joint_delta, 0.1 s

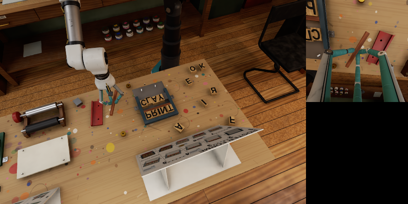R joints 55 122 -101 83 -61 52 -80, 91 -756 57, 0 0 -100, -87 -49 0, 7, tips 0 -14 198, 5 6 196, -5 6 196. Torso joints 429. Base. Camera 559 -1060 839, -32 44 -84, 83 55 -3

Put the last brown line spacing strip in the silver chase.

R492502507512498496530493t500505499i501497500m499497500 B500500500
